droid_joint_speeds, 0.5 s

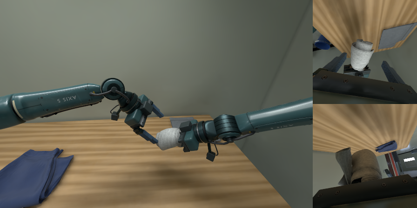R joints -53 134 36 122 -113 0 -147, 460 -78 1017, 40 74 -54, -88 48 0, 4. L joints 98 29 -90 97 -69 55 130, 472 -39 1071, 6 -64 -76, 91 -29 31, 104. Torso joints 394. Base. Head -5 28. Camera 120 -7 1351, 88 -7 -46, -8 -100 0

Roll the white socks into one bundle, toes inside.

[0.04, 0.04, -0.06, -0.01, 0.16, -0.05, 0.13, 1.00, -0.04, -0.01, -0.06, 0.08, -0.14, -0.15, 0.11, 0.05, 0.000, 0.000, 0.000, 0.000, 0.00, 0.00]
